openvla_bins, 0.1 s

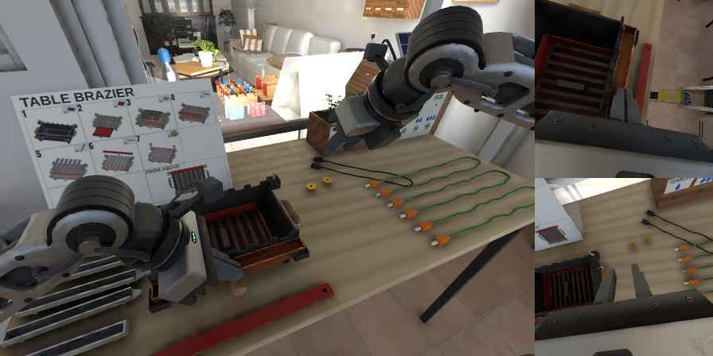R 134 -59 424, -21 33 92, 93 -22 29, 28. L -54 146 359, 53 53 66, 36 56 -74, 2. Base. Head -22 37. Camera 420, 0 -80 -61

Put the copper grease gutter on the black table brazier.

128 128 128 128 128 128 64 128 128 128 128 128 128 0 128 128 128 128 128
